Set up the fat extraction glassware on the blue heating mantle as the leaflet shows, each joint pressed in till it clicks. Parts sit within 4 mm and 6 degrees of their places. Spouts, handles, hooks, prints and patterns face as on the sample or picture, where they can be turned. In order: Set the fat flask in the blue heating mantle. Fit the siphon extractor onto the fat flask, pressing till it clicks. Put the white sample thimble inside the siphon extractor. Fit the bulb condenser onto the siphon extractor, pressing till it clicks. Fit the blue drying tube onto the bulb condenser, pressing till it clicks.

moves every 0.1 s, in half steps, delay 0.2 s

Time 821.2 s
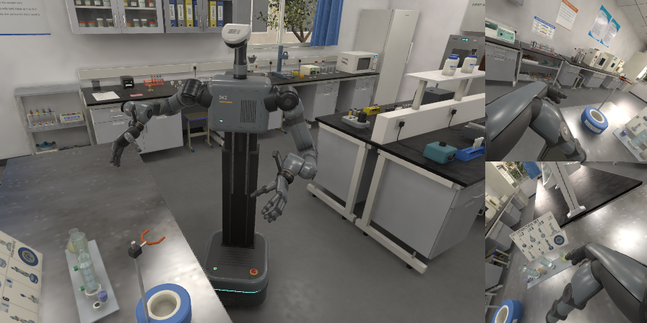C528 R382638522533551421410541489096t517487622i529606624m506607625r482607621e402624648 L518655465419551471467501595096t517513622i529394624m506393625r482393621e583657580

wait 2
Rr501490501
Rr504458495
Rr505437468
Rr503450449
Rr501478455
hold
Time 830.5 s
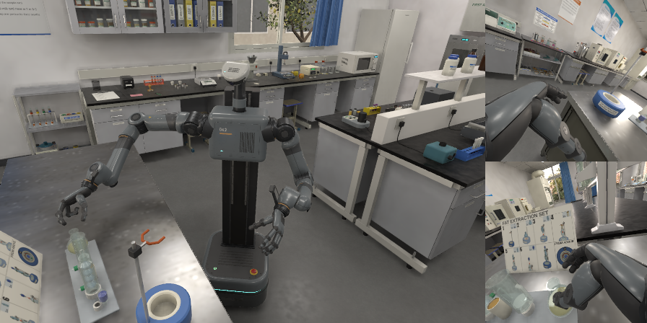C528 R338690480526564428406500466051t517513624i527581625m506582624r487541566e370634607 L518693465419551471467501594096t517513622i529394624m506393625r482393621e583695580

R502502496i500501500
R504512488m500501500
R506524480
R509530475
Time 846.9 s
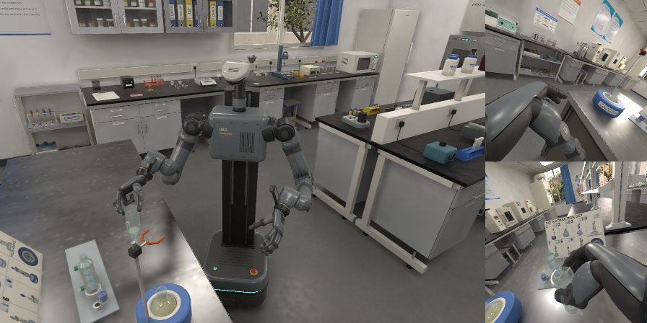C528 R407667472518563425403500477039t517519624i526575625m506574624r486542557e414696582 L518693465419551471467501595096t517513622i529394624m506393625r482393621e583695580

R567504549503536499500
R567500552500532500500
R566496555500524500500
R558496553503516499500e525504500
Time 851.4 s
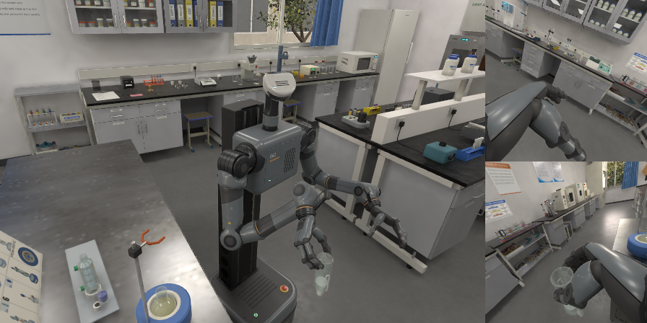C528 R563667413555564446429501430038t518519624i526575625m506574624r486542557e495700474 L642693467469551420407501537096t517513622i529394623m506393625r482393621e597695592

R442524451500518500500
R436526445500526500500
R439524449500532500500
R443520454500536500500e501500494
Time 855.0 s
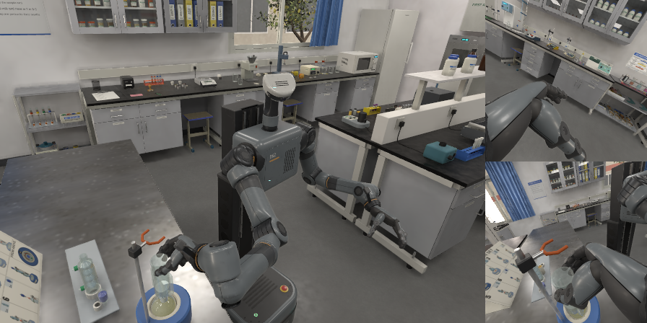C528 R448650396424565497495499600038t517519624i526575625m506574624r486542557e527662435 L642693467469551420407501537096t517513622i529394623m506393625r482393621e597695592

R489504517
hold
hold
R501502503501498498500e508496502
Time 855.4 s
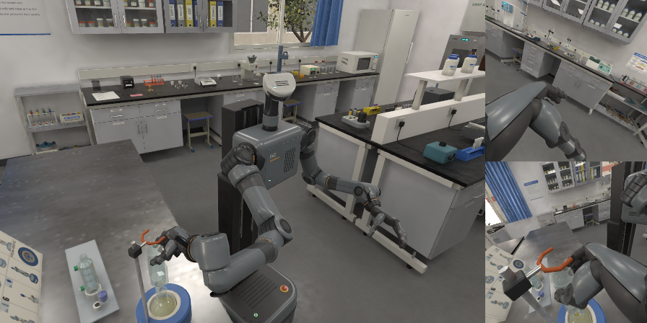C528 R446650399424565497495499600038t517519624i526575625m506574624r486542557e530662436 L642693467469551420407501537096t517513622i529394623m506393625r482393621e597695592

R502504505502496496500e516492504
R503506504e516490504
R502510501e513492505
R500516500
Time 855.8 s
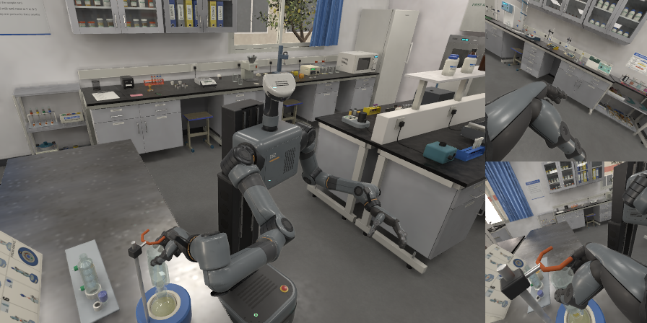C528 R446652399425566496493498600038t517519624i526575625m506574624r486542557e532660436 L642693467469551420407501537096t517513622i529394623m506393625r482393621e597695592

R500524500
R500526500
R500524500
hold
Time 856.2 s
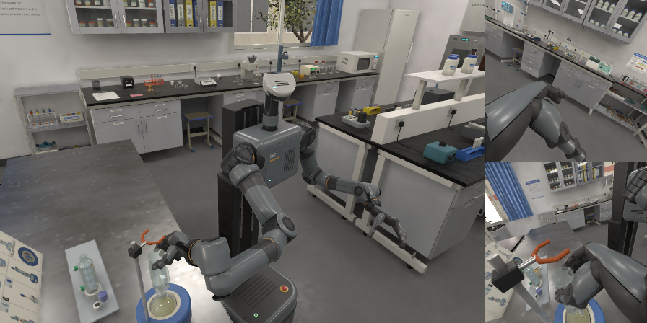C528 R446657399425566496493498600038t517519624i526575625m506574624r486542557e533662438 L642693467469551420407501537096t517513622i529394623m506393625r482393621e597695592

R499504502
hold
hold
R502508501
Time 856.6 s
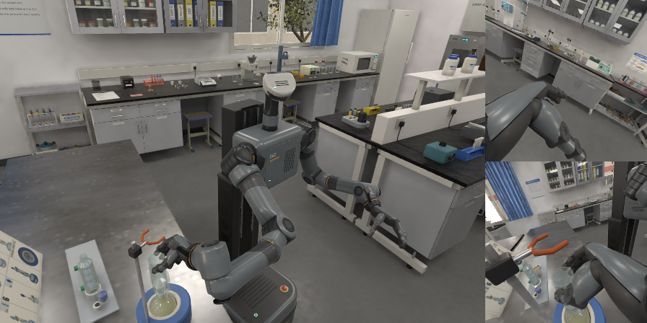C528 R446658399425566496493498600038t517519624i526575625m506574624r486542557e533663439 L642693467469551420407501537096t517513622i529394623m506393625r482393621e597695592

R500516500
R501520498
R499526497
R497528496
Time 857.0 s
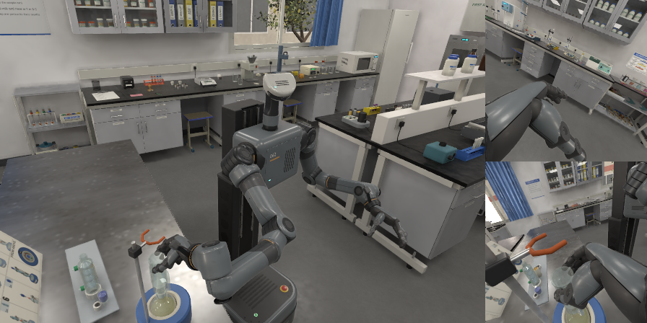C528 R447659400424565496493499600038t518519624i526575625m506574624r486542557e533663439 L642693467469551420407501537096t517513622i529394623m506393625r482393621e597695592

R496528495
R496530495500498496500
R494528494
R494516494
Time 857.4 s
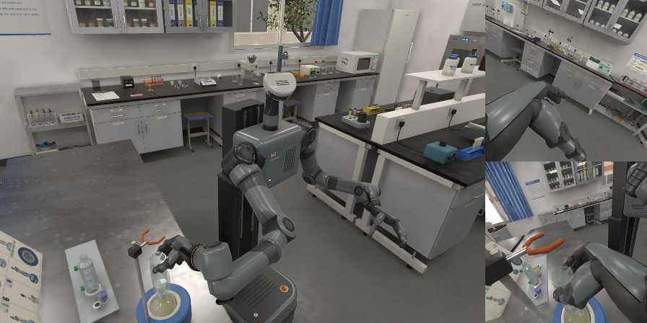C528 R447659400424565495493499600038t520519624i526574624m506573624r486542557e533664440 L642693467469551420407501537096t517513622i529394623m506393625r482393621e597695592

R495506493
R494498494
R497490496
R498486499e504486493
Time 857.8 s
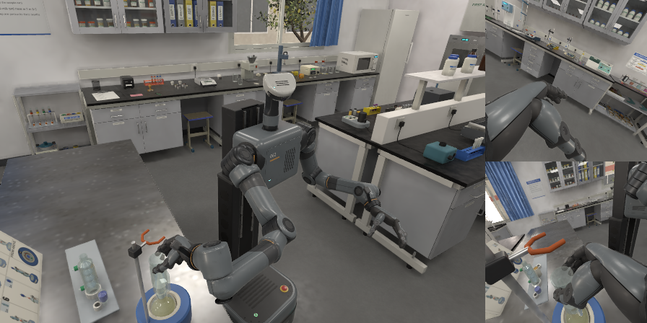C528 R446659399425566496493498600038t517519624i526574625m506574624r486542557e533664439 L642693467469551420407501537096t517513622i529394623m506393625r482393621e597695592

R500484500
R501490503
Rt505536488
hold
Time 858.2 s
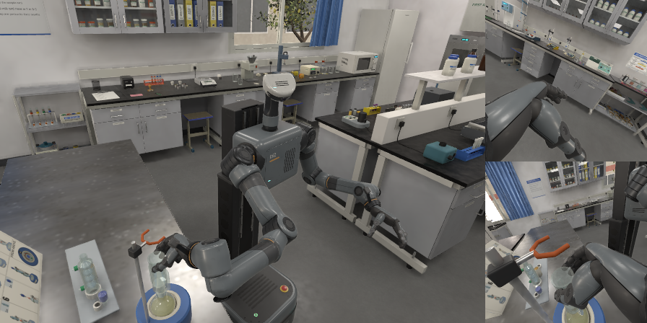C528 R446656399425566495493499600038t517519624i526574625m506574624r486542557e533662438 L642693467469551420407501537096t517513622i529394623m506393625r482393621e597695592

hold
hold
R502498501
R504500502
R504504502t506536488
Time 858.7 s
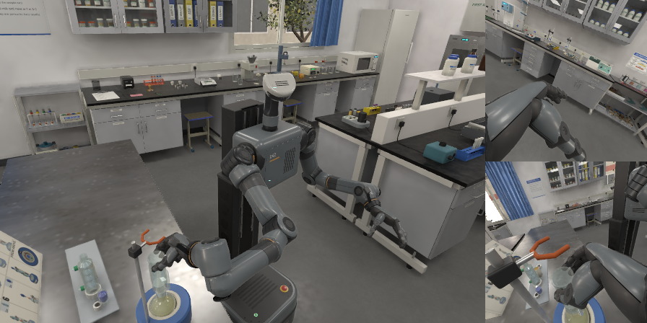C528 R446656399425566495493499600038t517519624i526575625m506574624r486542557e533662438 L642693467469551420407501537096t517513622i529394623m506393625r482393621e597695592

R502506501
R500508500
R500508500t504528492i499486497m500487496
Rt501510498i500495499m500495499
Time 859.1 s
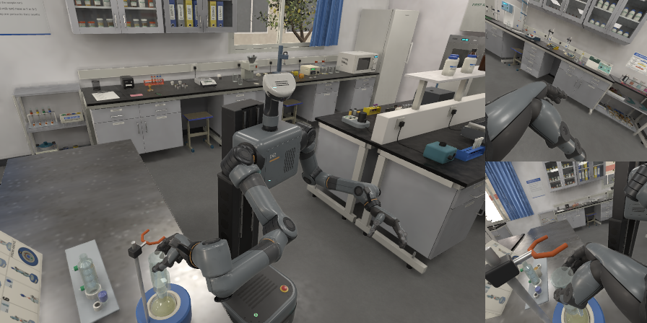C528 R447658399425566495493499600038t518519624i526575625m506574624r486542557e534662439 L642693467469551420407501537096t517513622i529394623m506393625r482393621e597695592

Rt500499500i500501500m500501500
Rt500499500i500501500
Rt500499500i500502500m500502500
Rt500499500i500502500m500502500
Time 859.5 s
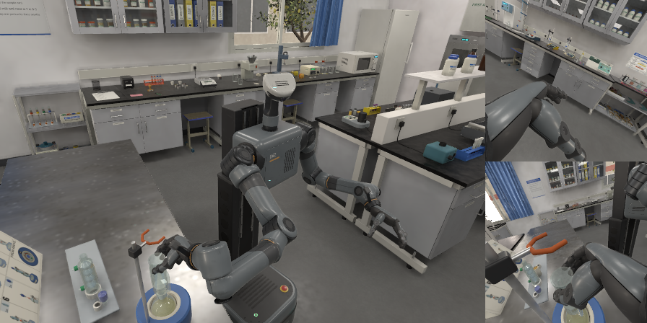C528 R447658399425566495493498600043t518516624i526576625m506575624r486542557e534663439 L642693467469551420407501537096t517513622i529394623m506393625r482393621e597695592

Rt500495500i501506500m500506500r500499501
Rt499490499i501510500m500511500r500499505
Rt499492500i501507500m500508500r500498506
Rt499496500m500504500r500499506
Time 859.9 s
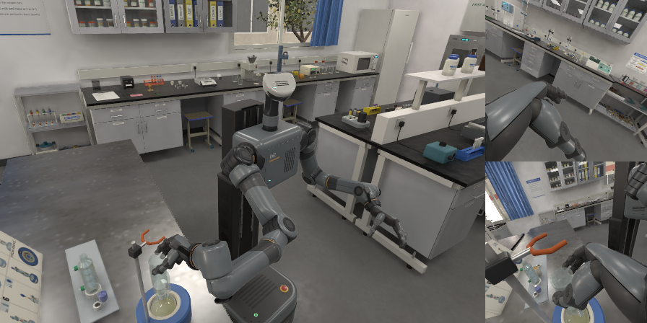C528 R447658399425566495493499600054t518511624i527583625m506582624r487541559e534663439 L642693467469551420407501537096t517513622i529394623m506393625r482393621e597695592

Rr500499505
Rt500501500
Rr500500502
hold
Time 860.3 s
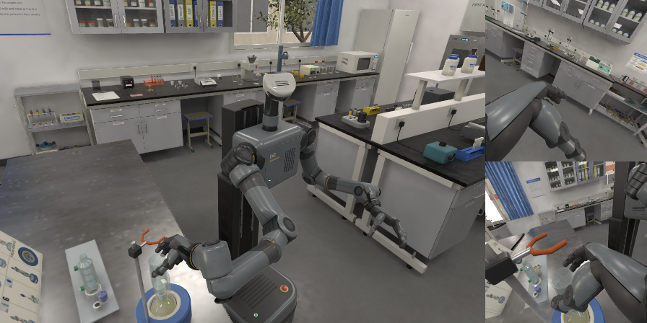C528 R447658399425566495493499600062t517507624i527586625m506586624r487540566e534663439 L642693467469551420407501537096t517513622i529394623m506393625r482393621e597695592

hold
R522486505
R541470513t500503500i500497500m500497500
R534456538500496500500t500504500i500498500m500498500
R511448565500490500500t500514499i499493500m500493499r500500498
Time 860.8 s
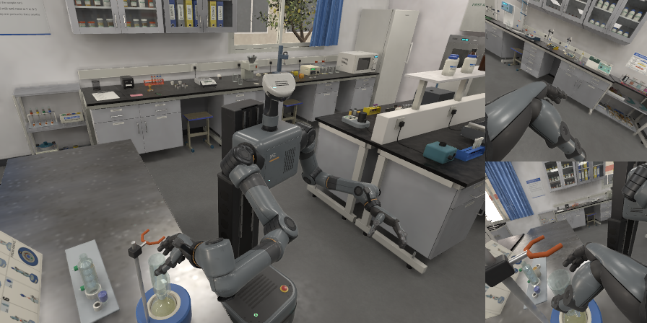C528 R452654402425566495492499600059t517509624i527584625m506584624r487540566e536662440 L642693467469551420407501537096t517513622i529394623m506393625r482393621e597695592

R471462575500482500500t500502500i500499500m500499500r500500501e524512531
R434482576500474500500t500510499i500494499m500494499r500500499e511518526
R414508563502468501500t500495500i500501500m500501501r500500501e496528520
R407530546502466501500e485532515
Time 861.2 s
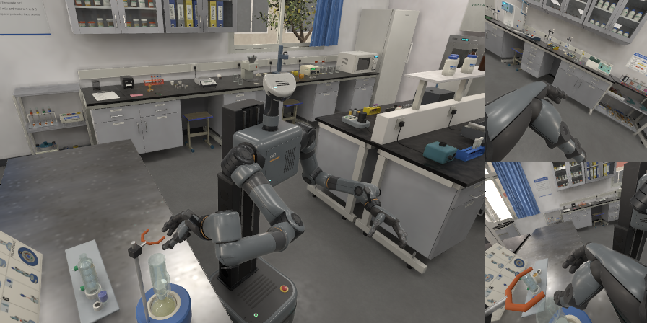C528 R444647417428567482476499597045t517518623i526579624m506579624r487540566e541664447 L642693467469551420407501537096t517513622i529394623m506393625r482393621e597695592

R408546528502466501500m500503501
R408558515500466500500
R409566508500466500500
R411568509500466500500
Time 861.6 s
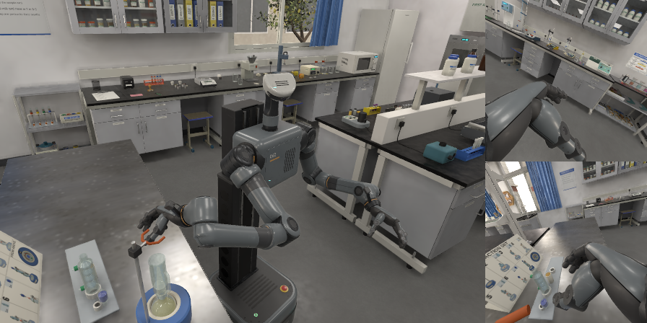C528 R423659422435568465451499587053t517512623i527581625m506582625r487540566e537671449 L642693467469551420407501537096t517513622i529394623m506393625r482393621e597695592

R412568516500466500500
R413566526500464500500
R416564539500464500500
R417560549500466500500
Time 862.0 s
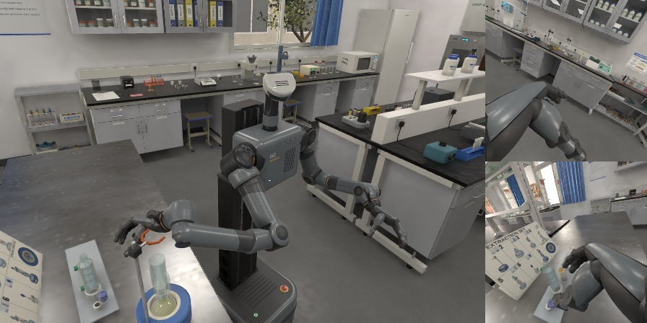C528 R407672425446568451432499573053t517512623i527582625m506582625r487540567e528678449 L642693467469551420407501537096t517513622i529394623m506393625r482393621e597695592

R419556559500466500500e422542510
R422554565499466497500e415540516
R424556561499468497500e410544533
R427558552500474500500e415546548
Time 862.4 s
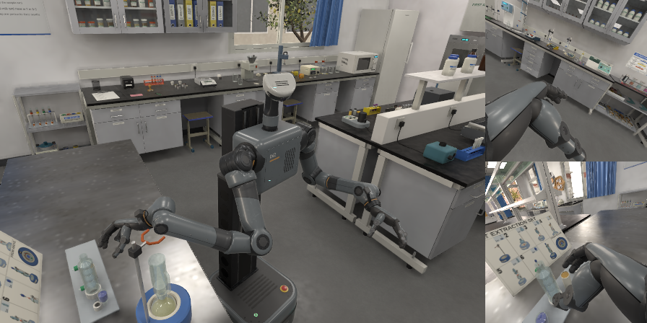C528 R388686439463569438414500551053t517512623i527582625m506582625r487540567e511687452 L642693467469551420407501537096t517513622i529394623m506393625r482393621e597695592

R438558528500484500500
R453554502500492500500
R476536494
R492514498
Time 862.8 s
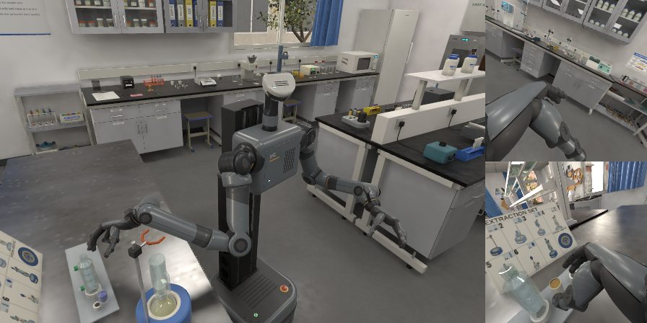C528 R376698444470569434409499541053t517512623i527582625m506582625r487540567e498694460 L642693467469551420407501537096t517513622i529394623m506393625r482393621e597695592

hold
R500500500
R499502497
R495512488
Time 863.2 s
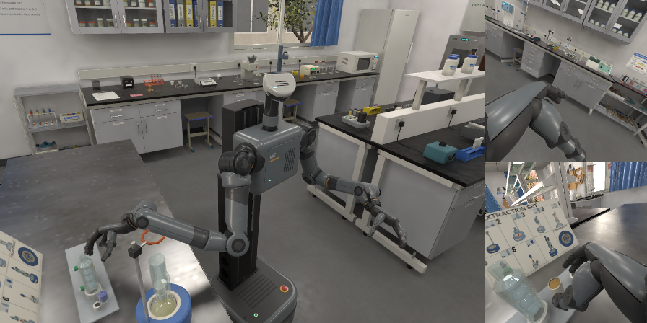C528 R376698444470569434409499541053t517512623i527582625m506582625r487540567e497695460 L642693467469551420407501537096t517513622i529394623m506393625r482393621e597695592

R490522481
R487528477498500499500
R488526476t500504500i500497500m500497500
R491522479i500499500m500498499
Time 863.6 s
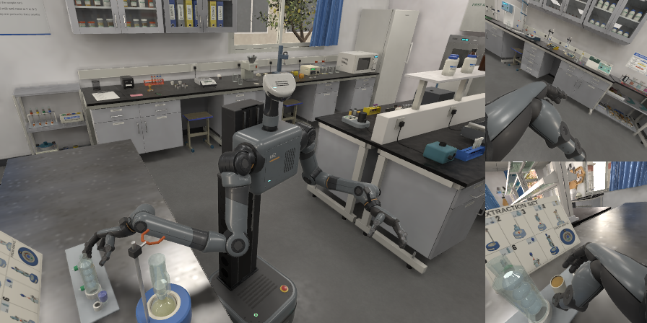C528 R374703439470569434409500541053t517512623i527581625m506582625r487540567e497694459 L642693467469551420407501537096t517513622i529394623m506393625r482393621e597695592

R494516486t500508500i500497500m500496499r500500498
R498508492t500501500i500499500m500499500r500500501
Rt500504500i500497500m500498500r500500499
R500500500501500498500t500498500i500499500m500500501r500500501
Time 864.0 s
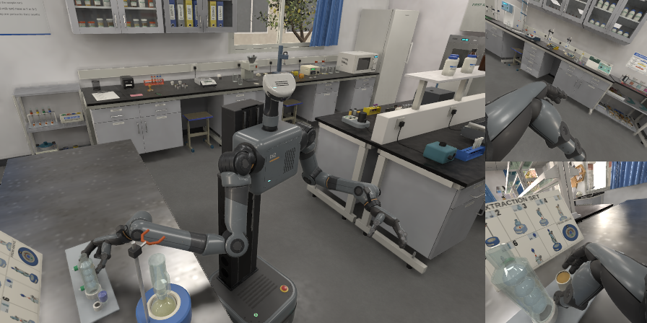C528 R373706436470568434409500541045t517517623i526579625m506578624r487540566e496694458 L642693467469551420407501537096t517513622i529394623m506393625r482393621e597695592

Rt500501500i500497500m500498500
Rt500504500i500495500m500495500
Rt500504500
Rt500504500i500495500m500495500
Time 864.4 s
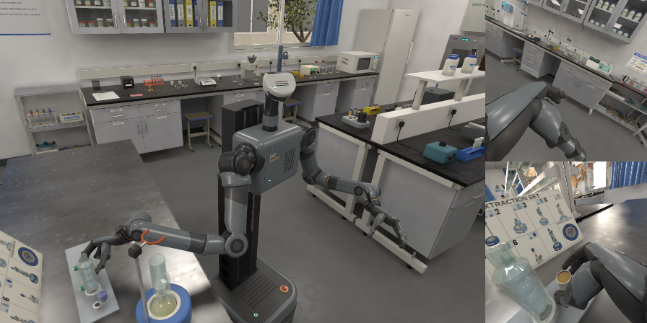C528 R373706437471569434409501541041t517518623i526576625m506576625r487540567e496694458 L642693467469551420407501537096t517513622i529394623m506393625r482393621e597695592

Rt500503500i500495500m500495500
Rt500503500i500495500m500495500
Rt500503500i499495500m500495500
Rt500503500i499495500m500495500
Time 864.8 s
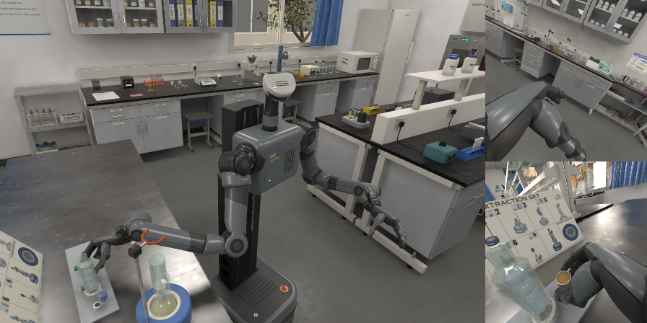C528 R373706437470569434409501541029t517523623i525569625m506569625r487540567e496694458 L642693467469551420407501537096t517513622i529394623m506393625r482393621e597695592

Rt500499500i500497500m500500499
Rt500504499m500499499
Rt500508498i500497499m500498499r500500497
Rt501512498i500496499m500496499
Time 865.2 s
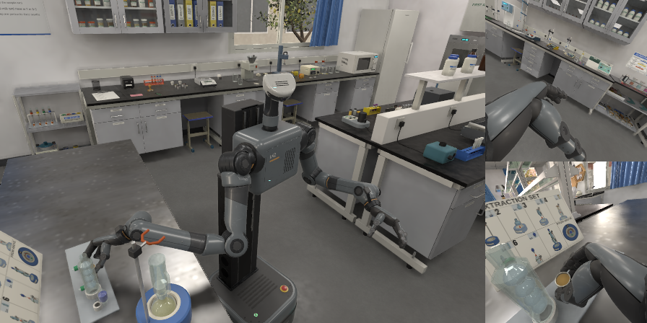C528 R373706437470569434409501541028t517523623i525567625m506568624r487540567e496694458 L642693467469551420407501537096t517513622i529394623m506393625r482393621e597695592

Rt501510498r500500497
Rt501510498i500494498m500495498r500500497
Rr500500497
Rr500500497
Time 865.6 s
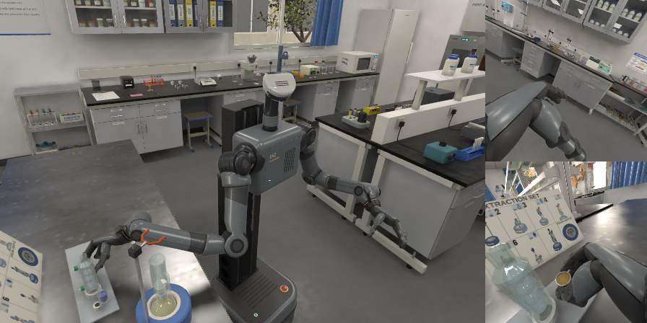C528 R373706437471569434409501541026t517525623i525567625m506567624r487540563e496694458 L642693467469551420407501537096t517513622i529394623m506393625r482393621e597695592

Rm500495499r500500497
R498496499
R494474499r500501498
R487450495
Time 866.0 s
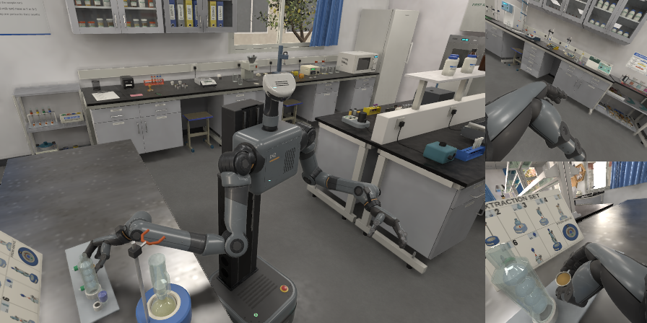C528 R373706436471569434409501541026t517525623i525567624m506567624r487540559e496694458 L642693467469551420407501537096t517513622i529394623m506393625r482393621e597695592

R473428490499502502500
R459414487r500501499
R450410483497502501500
R445412480496504503500
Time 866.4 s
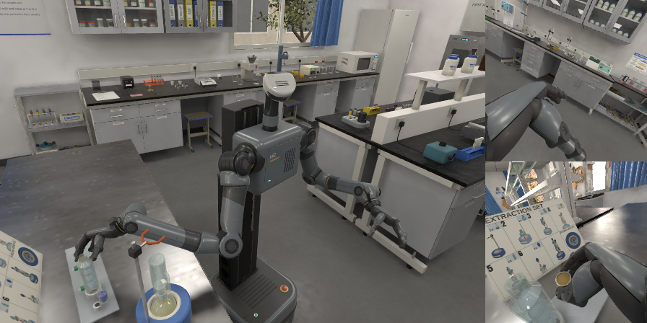C528 R365689434469568434409500542026t517525623i525567624m506567624r487542558e487691454 L642693467469551420407501537096t517513622i529394623m506393625r482393621e597695592

R442414481495506504500
R442414478493506505500
R440416477492506507500
R440418477492508507500
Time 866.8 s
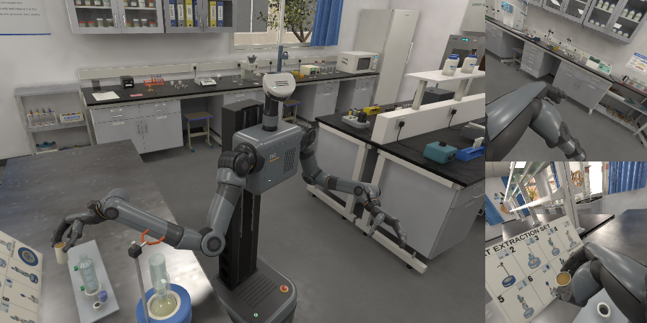C528 R352670429464564432411500546026t517525623i525567624m506567624r487542557e471682448 L642693467469551420407501537096t517513622i529394623m506393625r482393621e597695592

R444414477493508505500
R454410475493508505500
R476406476494508508500
R502404476494508508500
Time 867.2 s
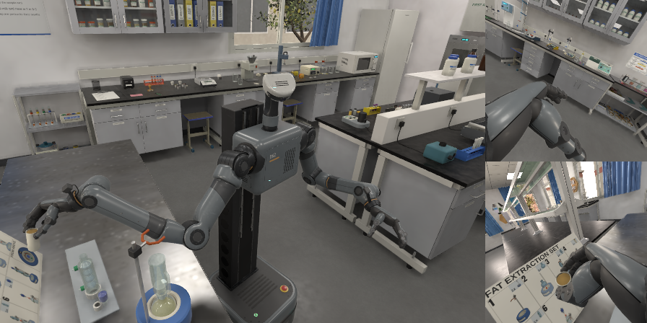C528 R341653424459560431414499551026t517525623i525567624m506567624r487542557e458671445 L641693467469551420407501537096t517513622i529394623m506393625r482393621e597695592

R535410478493508505500e502478483
R562422481493506505500
R582436487493506505500
R593450491493508505500
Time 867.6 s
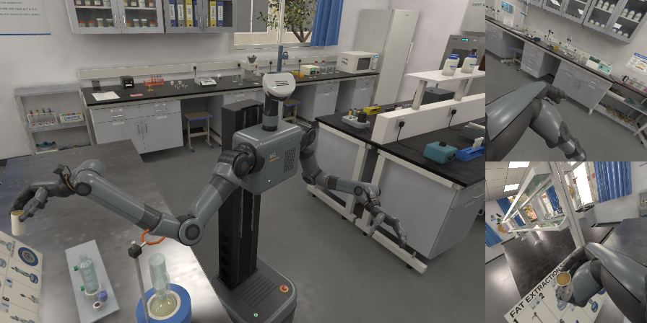C528 R349631418451553431417497556026t517525623i525567624m506567624r487542557e459666441 L642693467469551420407501537096t517513622i529394623m506393625r482393621e597695592

R601462493493508505500
R603468494493506505500
R604474497493506505500e556528496
R607480498493506505500e557530503
